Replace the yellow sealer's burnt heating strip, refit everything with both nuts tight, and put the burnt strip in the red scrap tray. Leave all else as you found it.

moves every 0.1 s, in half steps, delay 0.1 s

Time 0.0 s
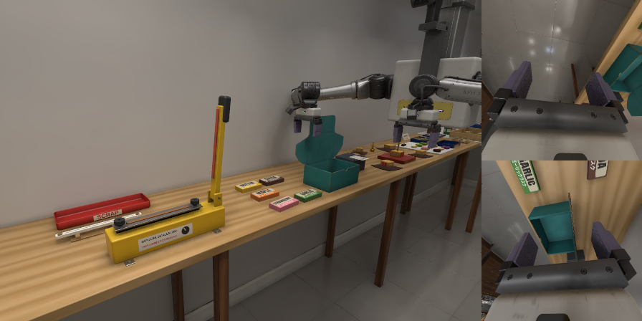C516 R571555551500600500440500580094e580520632 L641549474501600500440500580094e708513429

hold
R500496500 L500496500
R500488500e500488500 L500488500e500488500
R500474500e500474500 L500474500e500474500
R500462500e500462500 L500462500e500462500
R500454500e500458500 L500454500e500456500
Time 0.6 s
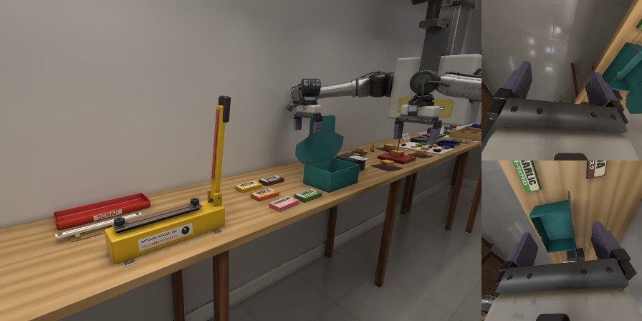C516 R571551551500600500440500580094e580517632 L641545474501600500440500580094e708510429

R500448500e500454498 L500448500e500452500
R500450500e500454498 L500448500e500452500
R500456500e500454500 L500454500e500456500
R500456500e500454500 L500456500e500456500
R500456500e500454500 L500456500e500456500
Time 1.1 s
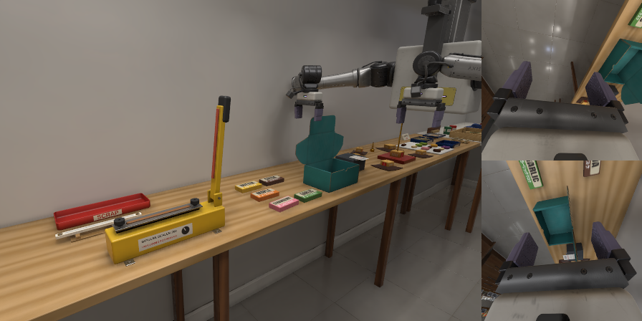C516 R571539551500600500440500580094e580505632 L641533474501600500440500580094e708498429

R500454500e500454500 L500454500e500454500
R500456500e500456500 L500456500e500454500
R500458500e500458500 L500460500e500456500
R500458500e500458500 L500458500e500458500
R500458500e500458500 L500458500e500458500
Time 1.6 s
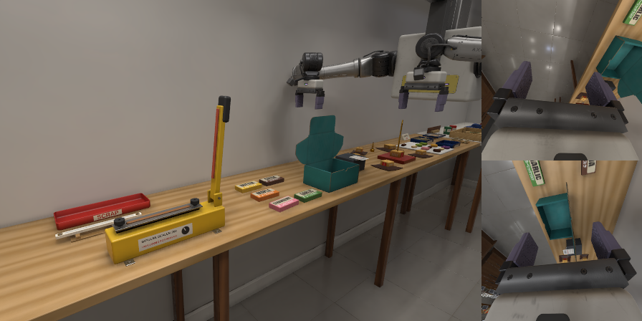C516 R571526551500600500440500580094e580493632 L641520474501600500440500580094e708486429

R500458500e500458500 L500458500e500458500
R500460500e500458500 L500460500e500460500
R500464500e500460500 L500462500e500462500
R500470500e500464500 L500472500e500466500
R500482500e500476500 L500484500e502478500
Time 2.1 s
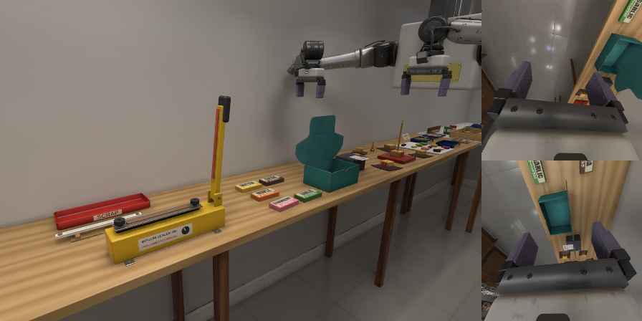C516 R571515551500600500440500580094e580482632 L641509474501600500440500580094e708474429

R500494500
hold
hold
hold
hold
R500500498
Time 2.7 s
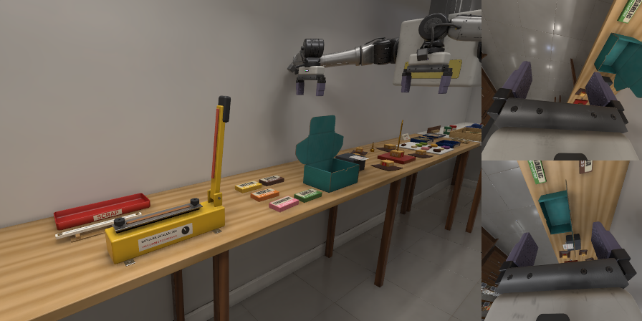C516 R571514551500600500440500580094e580479632 L641508474501600500440500580094e708472429

R495504495500494500500
R486510488498486502500e500518488
R479518478497478504500e503540479
R470528474497470506500e506554471
R466540472499464506500e510564466
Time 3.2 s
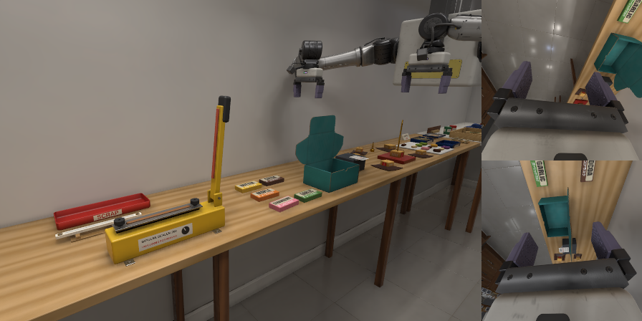C516 R569516548499600499432500574094e580483629 L641508474501600500440500580094e708472429

R464550474501460504500e516572466
R467560482500460502500e522578467
R471566492502464500500e527578472
R476568501504470498500e529574476
R483564506504474498500e530564482
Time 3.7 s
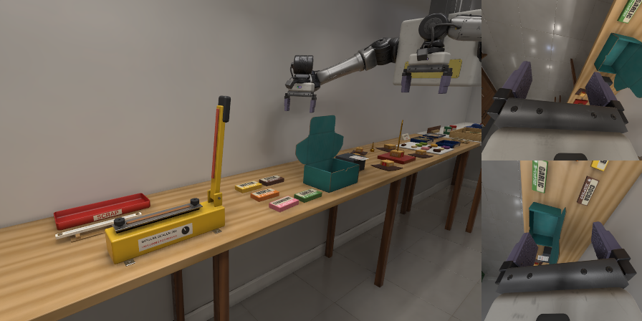C516 R559532543498600498410499544094e585502620 L641508474501600500440500580094e708472429

R489552509504480498500e527548489
R493536509502488498500e517530494
R497516504e508514497
hold
hold
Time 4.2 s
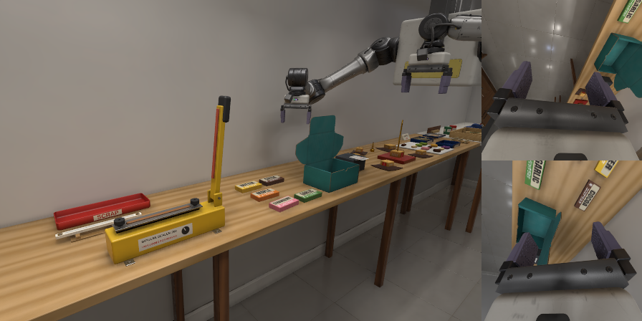C516 R557542545500600500405500532094e591513617 L641508474501600500440500580094e708472429

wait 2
B501500500
B505500499
R500500498 B511500498
B516500498
B521500497
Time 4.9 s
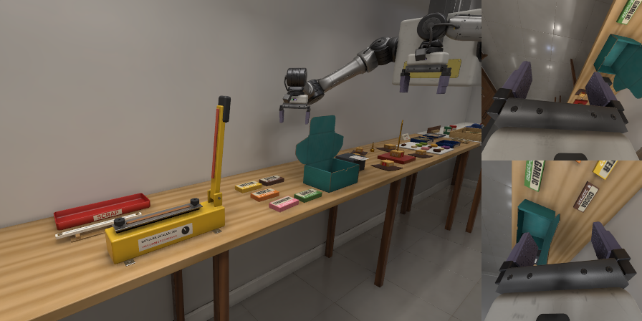C516 R555542543500600500405500532094e589513616 L639508473501600500440500580094e706471428

B527500496
B532500495
B537500494
B541500494
B545501493
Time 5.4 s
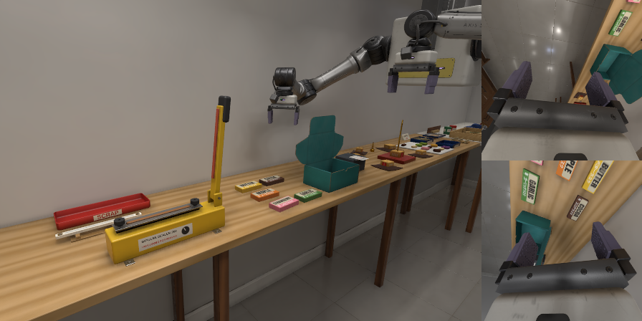C516 R541542536500600500406500534094e578513609 L624508464501600500442500581094e692471419

B549501492
B553501492
B557502491
B560503491
B563503490
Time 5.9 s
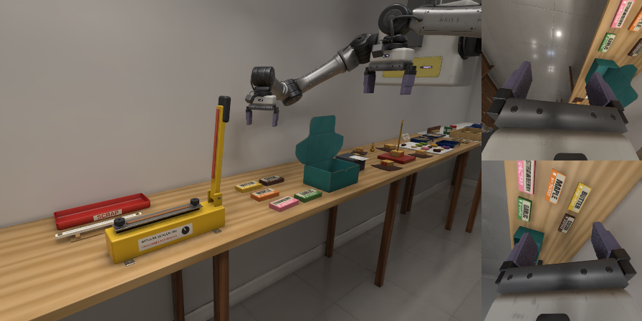C516 R518542524500600500407500537094e557513596 L598508450501600500444500583094e666471403

B566503490
B569504489
B571505489
B572505489
B573506489
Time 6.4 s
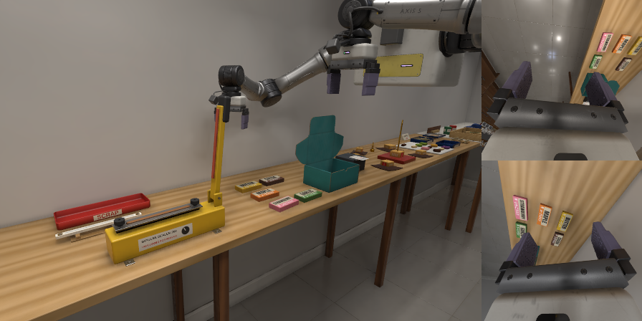C516 R488542508500600499409500541094e531513579 L565508430501600500447500585094e632471382

B574507489
B574508488
B575508488
B574508489
B574510489
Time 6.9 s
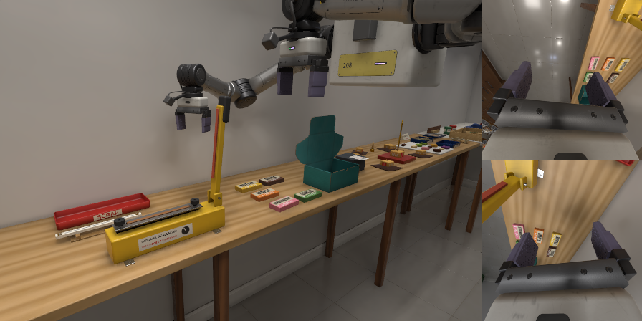C516 R455542491500600500410500544094e501513560 L529508410501600500451500587094e593471358

B573510489
B571510489
B569511489
B566511489
B564511490
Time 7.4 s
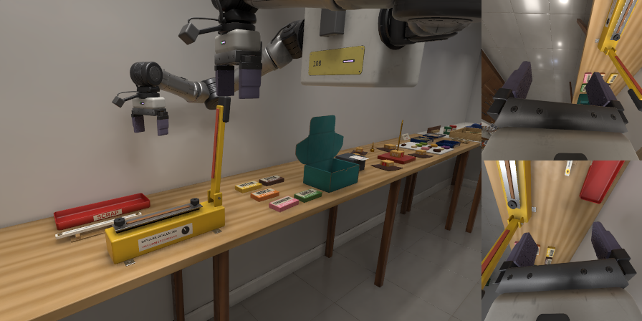C516 R424542474500600500412500548094e472513541 L495508390501600500455500589094e556471336

B561511490
B558511491
B555510492
B551510492
B547510492
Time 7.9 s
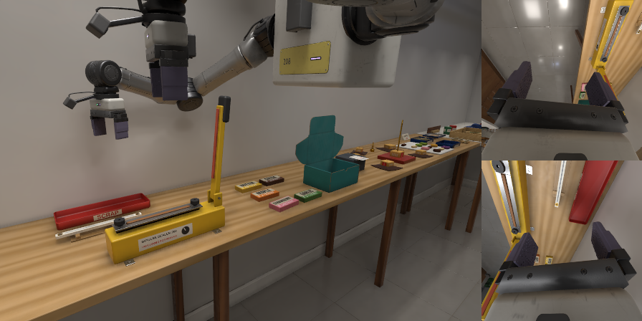C516 R398542460500600500414500551094e448513526 L466508374501600500458500591094e525471317

B542509493
B538508494
B534508495
B529507496
B524505496
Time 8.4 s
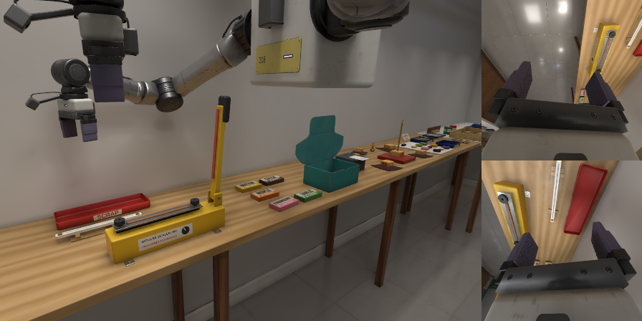C516 R381542451500600500415500553094e432513515 L447508363501600500460500592094e503471304

B518504497
B513503498
B508502499
hold
hold
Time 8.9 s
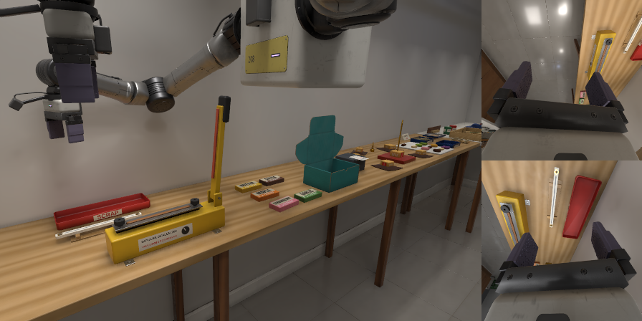C516 R375542447500600500416500554094e425513510 L440508359501600500461500592094e494471299

hold
hold
hold
hold
hold
R507508493500496500460e499494504 L503516522500514500460
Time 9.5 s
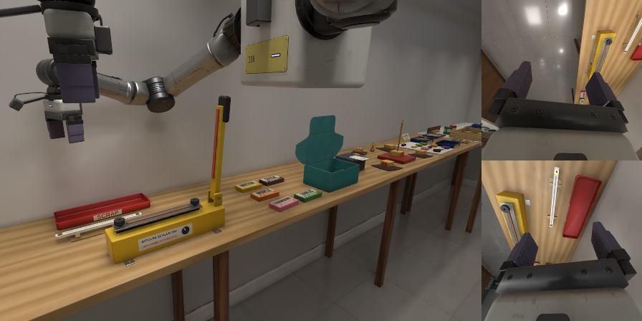C516 R375542447500600500416500554094e425513510 L440508359501600500461500592094e494471299

R519516488500492500460e497490508 L508536545500528500460
R526522483500490500460e501500506 L513552567500540500460
R531528478500488500460 L514560575500546500500
R537534473500484500462 L514562579500550500500
R539534473500482500500 L514564581500550500500
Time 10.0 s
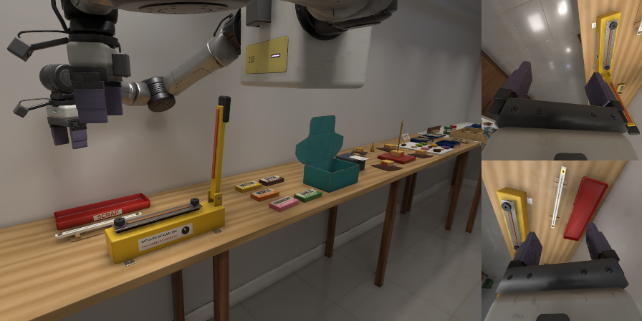C516 R380547444500600500412500548073e425513511 L442518372501600500487500599094e488477304

R539534473500482500500 L514564581500550500460
R539536471500484500500 L514564581500550500461
R540536469500484500500 L514562581500550500500
R541534471500482500500 L514562581502550502500
R539534473500482500500 L514562581502550502500
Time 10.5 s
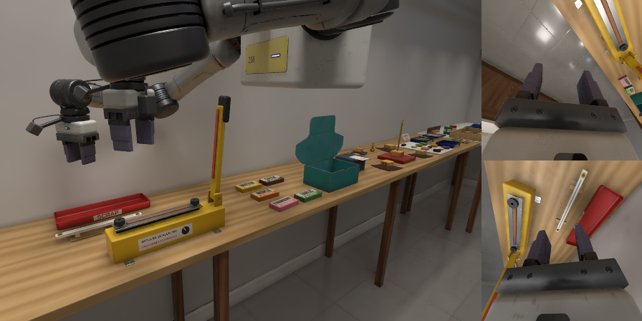C516 R391556436500600500406500533044e428519508 L446535393501600499534500594057e477488318

R539534471500484500500 L514564581500550500500e466528565
R539536471500484500500 L512562579500550500500
R539536471500484500500 L512562579500550500500
R541534473500484500500 L514564581500550500500
R539534473500482500500 L514562581500550500500
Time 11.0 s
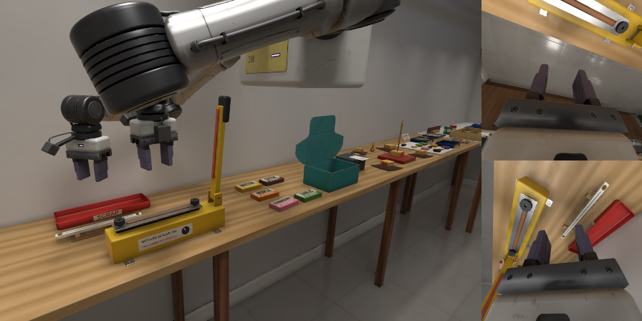C516 R401566428500600500402500518044e431524504 L450552415500600500573500568045e469496336

R539536473500482500500 L514562579500550502500
R539534471498484500500 L514562579500550502500
R535532473500486500500 L514562579502550500500
R529526478500486500500 L514560577502548500500
R524520483500490498500 L512548561500538500500
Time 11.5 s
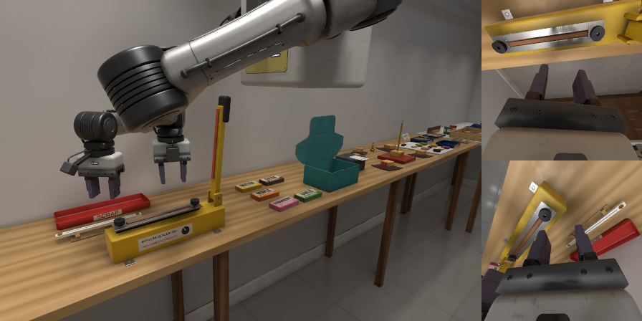C516 R412575421499600500400499502044e434528499 L454570437500600500596500527045e465505358

R517514488500494500500 L508532543500526500500
R509508493500496500500 L503518524500516500500
R503504496 L501508510
L501504504500502502500
hold
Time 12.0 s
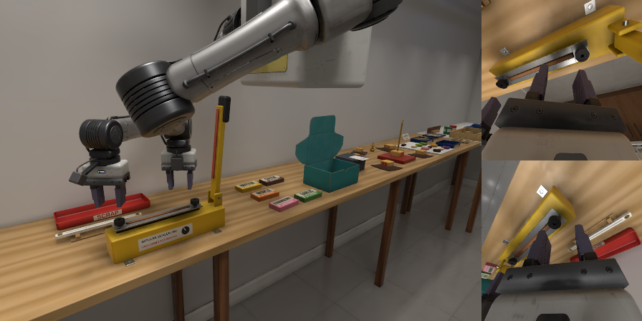C516 R416578418500600500400500496044e435530497 L455578447500600500600500505045e465508369

R500500500
hold
R500500500
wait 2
R510518501500498500500 L522512511
R521538503 L541528521e509518521
R523550505 L548544526
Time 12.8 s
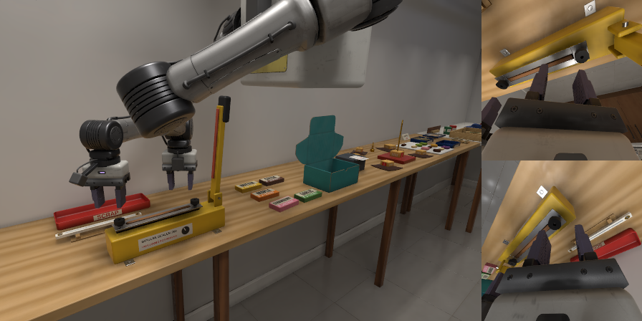C516 R416580417500600500400500496044e436531497 L457579448499600500600501505045e465509370

R514548502 L537552519
R504540499 L519548510
R500532498 L506538503e519530506
R500518500 L500522500e514522500
hold
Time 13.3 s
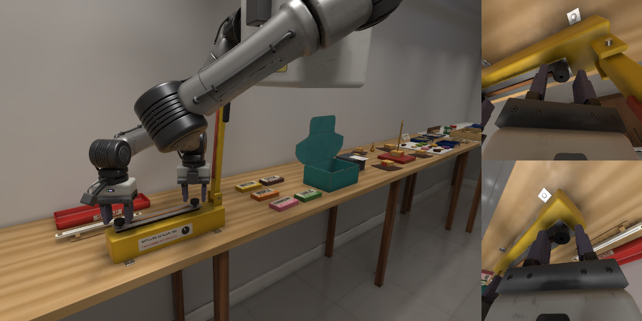C516 R419591418500600500400500495044e440534497 L465591452499600500600501505045e470517375

hold
R498500500
R500500500500500500460 L500500500500500498460
R500500500500500500460 L500500500500500498460
R500500500500500500460 L500500500500500500460
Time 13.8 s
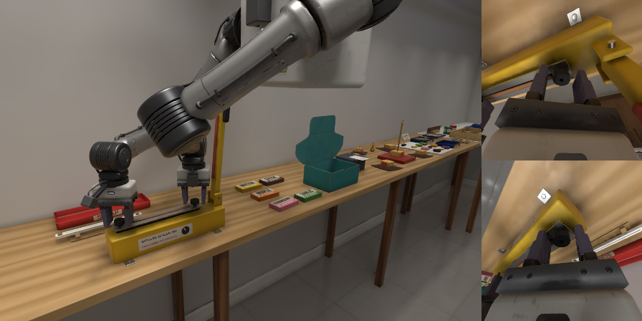C516 R420592418500600500400500495044e440535497 L465592452500600500600500505045e470518375

hold
R500500500500500500463 L500500500500500500462
hold
hold
hold
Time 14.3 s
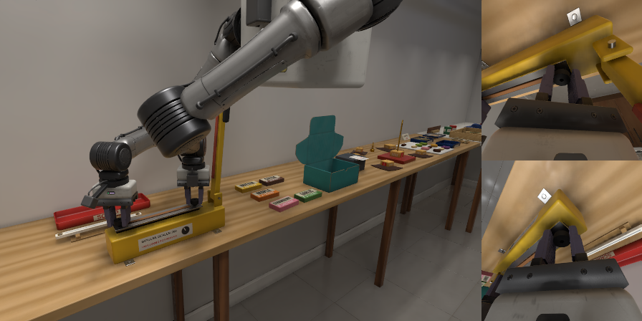C516 R420592418500600500400500495026e440535497 L465592452500600500600500505027e470518375

R500500500500494500500 L500500500500494500500
R500500500500460500500 L500500500500460500500
R500500500500422500500 L500500500502422500500
R498500500500404502500 L500500500502406500500
R498500500500408502500 L500500500500410500500e528532494
R498500500500442502500 L500500500500442500500
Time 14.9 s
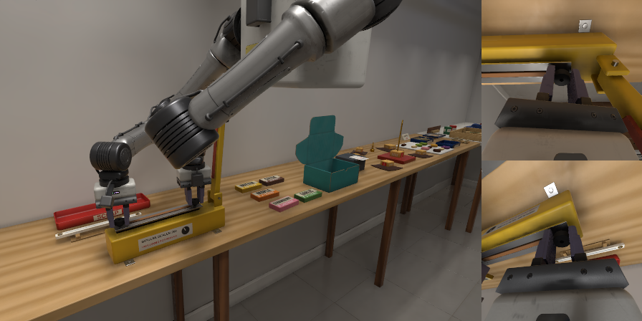C516 R420592418500600500413500450025e436531497 L465592452500600500587500549025e475524374

L500500500500478500500
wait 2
R498500498500500502510 L502500500500500500510
R498500498498500502504 L502500500500500500504
R487500508498508502500 L511500493500508500500
R469500522500522500500 L529500478500522500500
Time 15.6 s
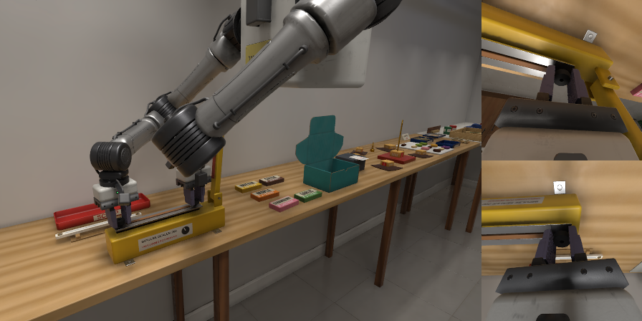C516 R420592418500600500429500430025e434529497 L464592452500600500571500570025e477526374

R468500530500526502500 L527500472500524500500
R498498518 L500500486
R527498487 L471500512500506498500
R550500453500502500500 L452500547
R543502444 L458500552
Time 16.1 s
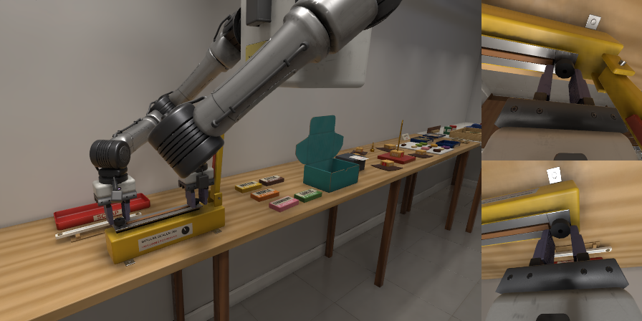C516 R418592421499600499420499440031e435529500 L466592449501600500580499560030e476525371

R512502468 L490500530
R474502505 L527500492e502502486
R445500545 L555500457e505506447
R451500555 L544498450
R486498536 L508500471
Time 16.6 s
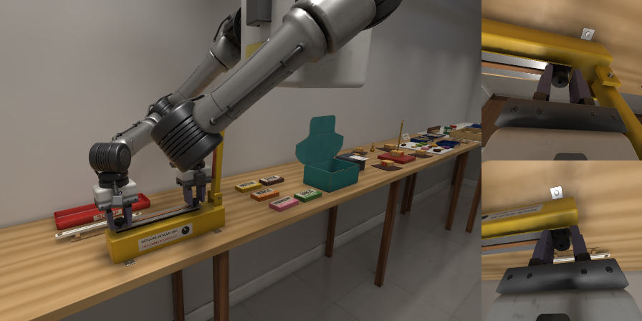C516 R419592418501600500420501440032e435529497 L466592451499600499580501560032e476525373

R530498494 L471500508502500498500
R554500453 L445500545
R547500442 L453498554
R510502465 L492498533
R470502504 L531500494
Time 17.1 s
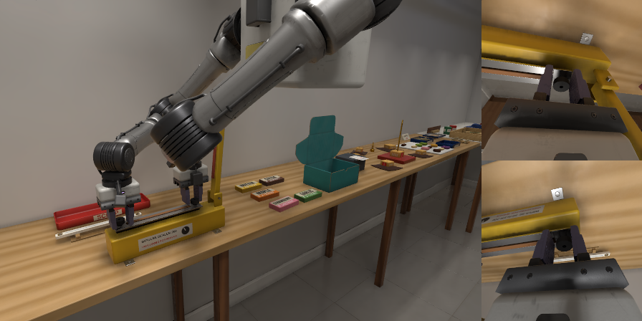C516 R422592416499600499420498440031e436531495 L462592455501600501580499560031e475525378

R445500545 L555500455e507506445
R449498557 L546500448e504502439
R486498536 L508500471
R528498494 L470502506
R555500455 L445500545
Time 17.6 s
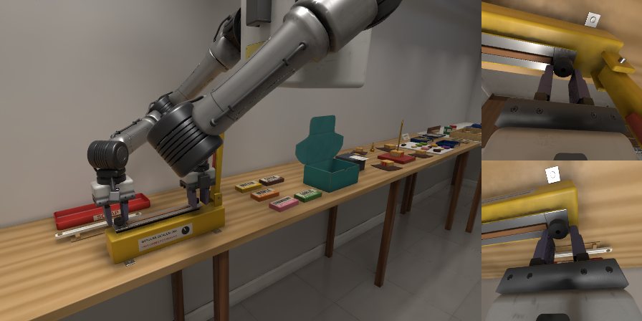C516 R417592423500600500420500440029e435529501 L468592448500600500580500560029e476525369

R545500444 L453500554
R509500463 L492498533
R470502504 L531500494
R445500545 L555500455e507508445
R447498559 L548500448e506504439
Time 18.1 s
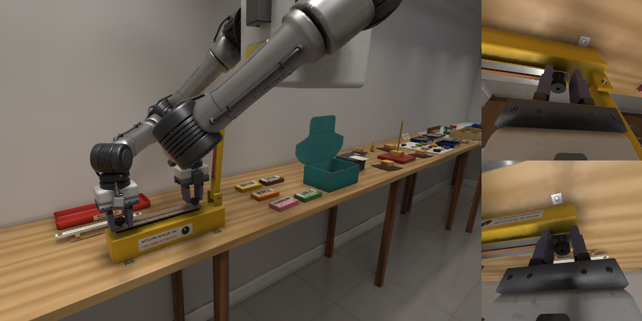C516 R422592414501600500420501440032e435531494 L463592455500600500580501560032e475525377

R486498536 L510500468e502498466
R528498494 L470502506e493492509
R554502453 L443500546
R545502444 L453500554
R511502462 L492500531
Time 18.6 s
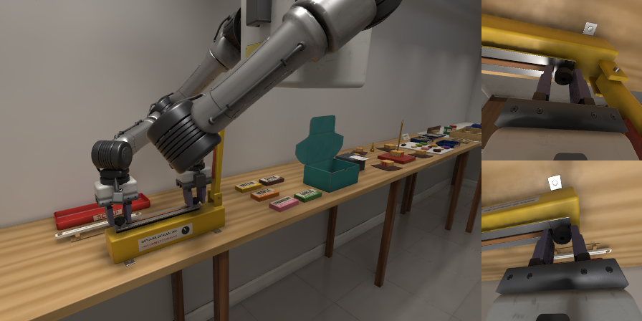C516 R420592418499600499420498441031e436530497 L463592453501600501580499559032e475524374

R470502504 L531500492
R443498546 L555500455
R447498559 L548500448
R486498536e495486537 L508500469
R528498494 L470502506
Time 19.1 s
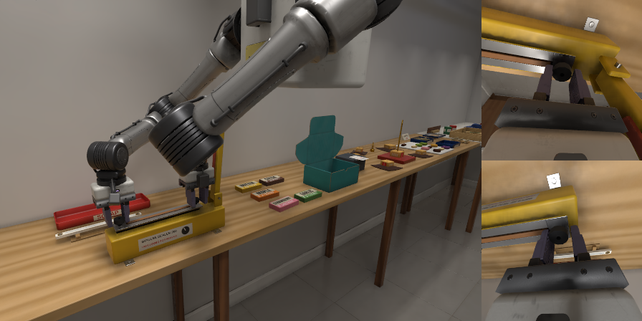C516 R417592421501600500420501440031e435529499 L468592449499600500580501560031e476525370

R552500453 L443500546e485486556
R547500442 L455500554e488488564
R509502463 L492500531e498496534
R470502504 L535500491
R445500545 L557500454
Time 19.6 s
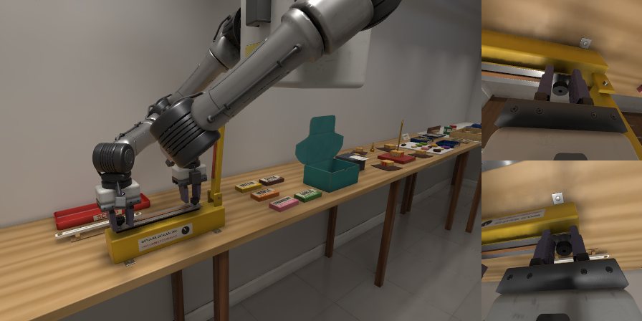C516 R423592414499600500420499440029e435530493 L461592456501600500580499560029e475524379

R451498557 L544500448
R487498538 L504500471
R531500494 L469502506
R556500452 L445500545
R545502444 L456500552
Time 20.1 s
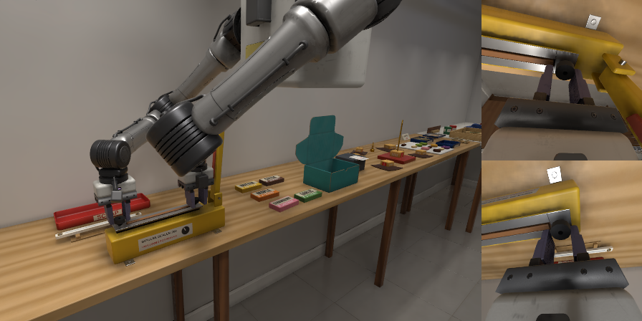C516 R417592423500600499420499440030e435528500 L467592448500600500580500560031e476525371

R506502467 L494502531e496496535
R466502504 L533502494
R443500546 L555500455
R451500557 L546500448
R488498536 L506500471
